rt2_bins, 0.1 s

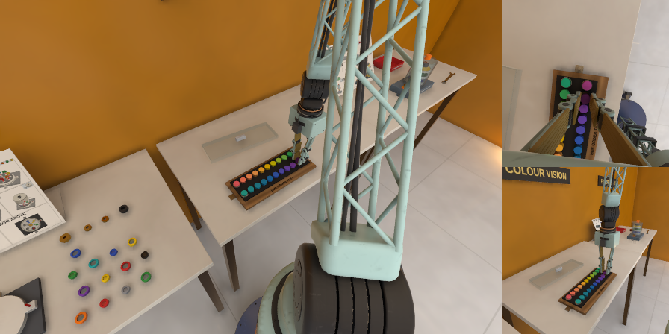R 480 -402 918, 0 0 -100, -100 0 0, 23. Camera 43 165 1645, 53 -38 -76, -58 -81 0

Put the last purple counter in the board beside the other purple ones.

0 128 127 126 128 128 128 255
